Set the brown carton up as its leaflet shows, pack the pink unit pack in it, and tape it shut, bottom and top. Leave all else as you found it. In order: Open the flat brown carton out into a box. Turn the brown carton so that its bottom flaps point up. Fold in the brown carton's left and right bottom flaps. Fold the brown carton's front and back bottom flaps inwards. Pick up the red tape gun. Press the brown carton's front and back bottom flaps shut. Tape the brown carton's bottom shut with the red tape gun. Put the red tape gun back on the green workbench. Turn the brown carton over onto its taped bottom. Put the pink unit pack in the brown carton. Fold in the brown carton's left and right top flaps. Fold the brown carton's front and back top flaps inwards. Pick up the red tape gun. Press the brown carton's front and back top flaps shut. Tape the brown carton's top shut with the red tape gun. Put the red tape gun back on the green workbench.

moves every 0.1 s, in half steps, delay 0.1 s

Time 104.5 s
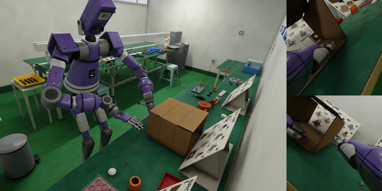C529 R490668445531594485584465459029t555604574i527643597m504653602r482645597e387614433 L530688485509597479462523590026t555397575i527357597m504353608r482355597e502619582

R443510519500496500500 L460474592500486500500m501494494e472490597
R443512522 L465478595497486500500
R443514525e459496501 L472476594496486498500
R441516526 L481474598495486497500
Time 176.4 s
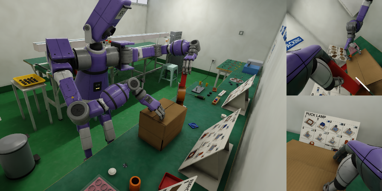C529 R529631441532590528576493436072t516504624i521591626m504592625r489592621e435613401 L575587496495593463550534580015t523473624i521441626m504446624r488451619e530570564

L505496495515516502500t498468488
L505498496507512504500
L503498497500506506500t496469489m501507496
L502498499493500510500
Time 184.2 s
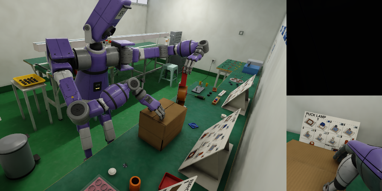C529 R529631441532590528576493436072t516504624i521591626m504592625r489592621e435612400 L575584494472592473552538576016t518473624i521440626m503443625r488451619e540568551

L504500501480492516500t499469488m502510495
L502500499480492516500
L501500498480494516500
L501500498482496516500
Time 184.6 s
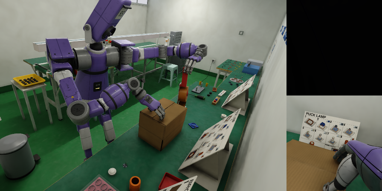C529 R529631441532590528576493436072t516504624i521591626m504592625r489592621e435612400 L576585494466585460543552574018t516476624i522441626m504444625r488451619e539568554

L501498496485496513500t500465488i498518493m501509496
L499498496486498508500
hold
hold
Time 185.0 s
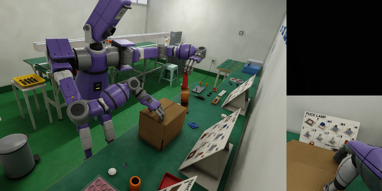C529 R529631441532590528576493436072t516504624i521591626m504592625r489592621e435612400 L576585494464581454539558572019t516477624i521441626m504445625r488451619e538568555

L498498494493502506500i499519492m500507496
hold
L498498494497504503500
L505494488508506500500i497518493
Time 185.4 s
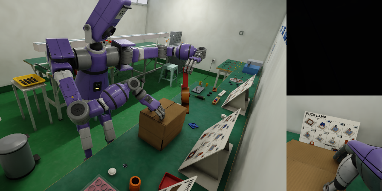C529 R529631441532590528576493436072t516504624i521591626m504592625r489592621e435612400 L576585494463581454538558572019t516477625i523441626m504445625r488451619e538568555

L514488482520510498500
L519486478528512496500
L519488480531512493500
L517492487525510493500t505466488i497518493m501511495
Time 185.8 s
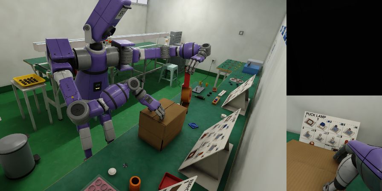C529 R529631441532590528576493436072t516504624i521591626m504592625r489592621e435612400 L579583492464588470545544578018t512475624i523442625m504442626r488451619e543568547

L512494492517508493500
L509496495513506494500
Re497506503 L507496496513504494500e505478482
L511494501516504489500t507467488i500518492e504466491
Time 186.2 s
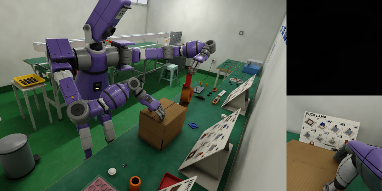C529 R529631441532590528576493436072t517504624i521591626m504592625r489592621e435612400 L581583491467593484550532580017t512474624i520442625m505442626r488451619e547567539

Re495502504 L513490515517504481500e496460499
Re498504501 L516492527518502474500e491472513
L519498538515498471500
L523502543511490474500t507466488i499516494
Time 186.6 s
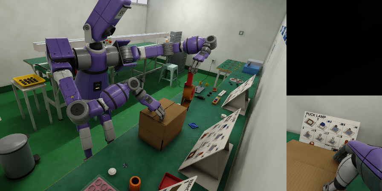C529 R529631441532590529576493436072t517504624i521591626m504592625r489592621e435612400 L584582495480598496555515582016t513475624i521443625m505443625r488451619e547561539

L526506540509480479500
L529510535506474484500
L533512534504468486500
L535514534505464488500
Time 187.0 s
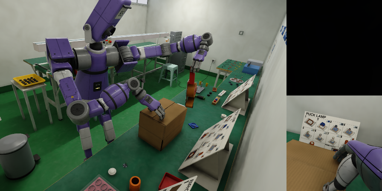C529 R529631441532590529576493436072t517504624i521591626m504592625r489592621e435612400 L590584504494600499543503590016t515474625i523443625m505443625r488451619e544564545

L535516534505464488500
L534516532505464488500
L534516532505464488500
L534514532506464490500
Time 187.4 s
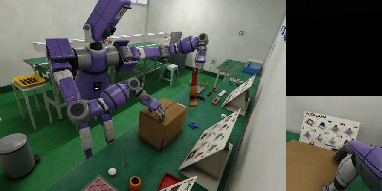C529 R529631441532590529576493436072t517504624i521591626m504592625r489592621e435612400 L598588511502600502517498599016t515474625i524443626m505443626r488451619e541569550

L534514532505464488500
L534516532505464488500
L534516532505464488500
L535516534505462488500t506467487i496517492
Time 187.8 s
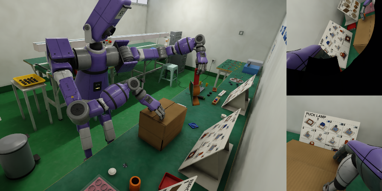C529 R529631441532590529576493436072t517504624i521591626m504592625r489592621e435612400 L605592519508599506490495599016t516474625i524443626m505443626r488451619e539573554

L535516534505464488500
L533516530505466488500
L536516531506464490500
L536516531506462490500t500467487i501519492m500507496
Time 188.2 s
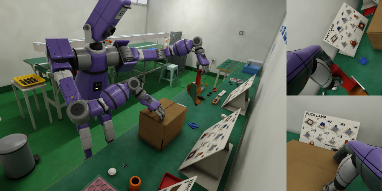C529 R529631441532590529576493436072t517504624i521591626m504592625r489592621e435612400 L612596526513598512464494593015t520474625i519442625m505445625r488451619e536577557

L534516532505464488500
L536516531505464488500t497468488
L536514531505464488500
L536516531506462490500
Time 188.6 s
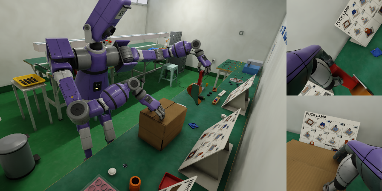C529 R529631441532590528576493436072t517504624i521591626m504592625r489592621e435612400 L620599533516597518440495580015t520474625i521442625m504445625r488451619e534579559

L534518532506464490500
L536518531505464488500t498468487
L536518531505464488500
L530512527504470491500
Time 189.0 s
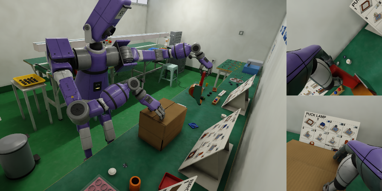C529 R529631441532590528576493436072t517504624i521591626m504592625r489592621e435612400 L627603541518595525421499561016t519474625i521442625m504444625r488451619e533579560

L516506514503482495500
Lt498468488i498518492m500509496
hold
hold
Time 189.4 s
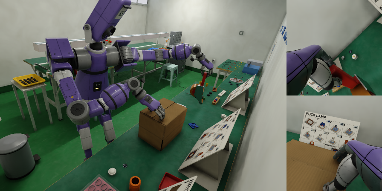C529 R529631441532590528576493436072t517504624i521591626m504592625r489592621e435612400 L630605544518594528414501552016t517473625i519442625m504443625r488451619e533579560

L498520492506500498500i501520492
L494542487508500498500
L491552484508500498500
L488550480507500496500t498469488i502520491
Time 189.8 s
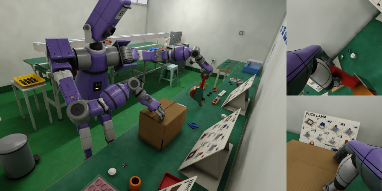C529 R529631441532590529576493436072t517504624i521591626m504592625r489592621e435612400 L629610542519593532414500551015t517473625i518442625m504444625r488451619e532580561

L484544473507502496500
L480540466507500496500
L476540461506500498500t498467487i498516493
L472538454
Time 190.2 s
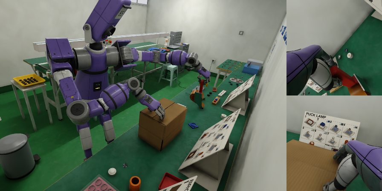C529 R529631441532590529576493436072t517504624i521591626m504592625r489592621e435612400 L626619536522591536414501552016t516475625i523444625m504444625r488451619e529582564

L469536450
L469540450499500504500e496508501
L473544456495500505500e499510498
L476548459491500507500e501506498
